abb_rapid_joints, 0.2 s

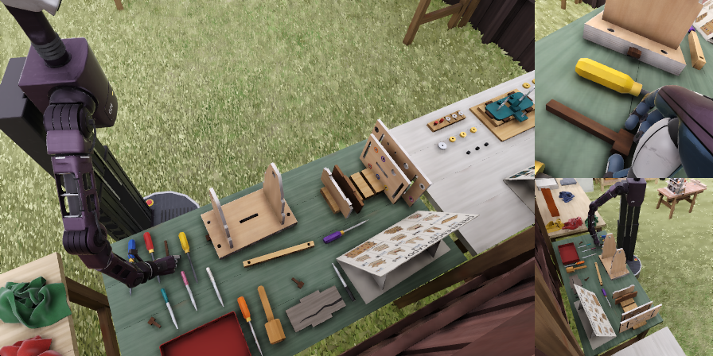R joints -5 58 -72 56 -145 -36 -134, 187 -370 -2, -5 34 -94, 99 16 0, 19, tips 14 17 90, 14 61 91, 5 37 63, -8 34 56, -18 33 51. Torso joints 911. Base. Camera 503 -785 1300, 7 49 -87, 99 -12 1
MoveAbsJ [-5.0,58.3,-71.7,55.9,-145.2,-35.9,-134.0], vmax, fine, tool0;
g_MoveTo 19.0;
Set_thumb [14.2,17.3,90.3];
Set_index [14.2,61.2,91.3];
Set_middle [4.9,36.5,62.8];
Set_ring [-8.2,33.9,55.8];
Set_little [-18.0,32.8,50.6];
Set_torso [911.4];
Set_base [0.0,0.0,0.0];

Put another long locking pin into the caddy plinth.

MoveAbsJ [-5.2,58.6,-71.5,56.6,-145.0,-35.6,-134.3], vmax, fine, tool0;
g_MoveTo 19.4;
Set_thumb [13.8,16.9,90.9];
Set_index [14.1,61.6,91.6];
Set_middle [4.9,36.6,62.9];
Set_ring [-8.3,33.9,55.9];
Set_little [-17.9,32.8,50.7];
Set_base [0.1,0.0,0.0];
